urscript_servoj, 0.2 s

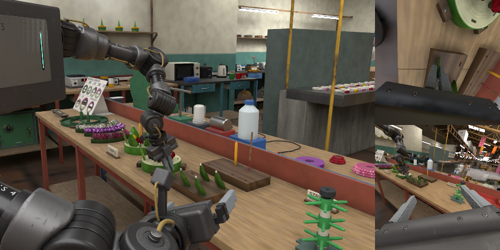R joints 64 38 -93 60 4 61 -135, 642 -182 1123, 11 99 -7, 93 -8 35, 110. L joints 68 61 -113 117 -62 -49 105, 373 454 935, 23 29 -93, 58 72 37, 6. Torso joints 930. Camera 771 -731 1397, -26 94 -23, 96 27 1
servoj([1.1196, 0.6705, -1.6263, 1.0396, 0.0671, 1.0724, -2.3524]) # right
rq_move(0) # right
servoj([1.1911, 1.0635, -1.9657, 2.0488, -1.0847, -0.8516, 1.8394]) # left
rq_move(241) # left
set_torso([0.930])

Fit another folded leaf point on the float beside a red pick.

servoj([1.1194, 0.6718, -1.6262, 1.0411, 0.0675, 1.0723, -2.3526]) # right
servoj([1.2404, 1.0754, -1.9555, 2.1192, -1.1936, -0.8371, 1.9344]) # left
